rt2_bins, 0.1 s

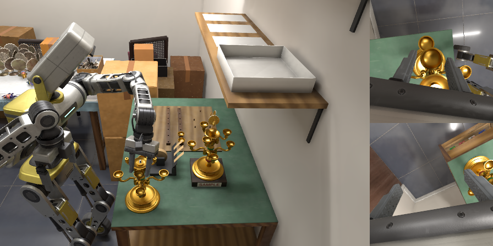R 280 -320 348, 0 0 -100, 0 100 0, 110. L 459 -153 235, -4 -33 -94, -100 7 1, 51. Base. Camera 735 -818 966, -14 80 -58, 98 21 5

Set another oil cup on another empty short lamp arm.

0 128 128 128 128 128 128 0 129 138 137 128 128 128 138 128 128 128
